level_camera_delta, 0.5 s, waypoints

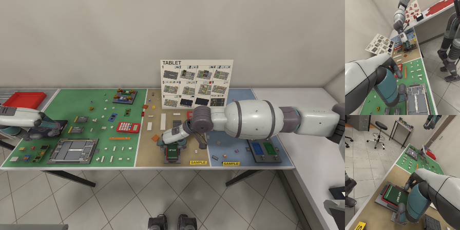R -1 637 275, -1 100 -1, -100 -1 3, 29, tips 24 24 133, 24 93 135, 9 54 93. L -476 441 235, 0 100 0, -94 0 -34, 8, tips 24 -38 133, 26 -79 135, 9 -54 93. Base. Head 0 53. Camera 666, 0 80 60, 100 0 0

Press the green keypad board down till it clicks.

R500502503501500499487t500507500i501492500m500500499 L500500500500500500501t500500500i500500500m500500500
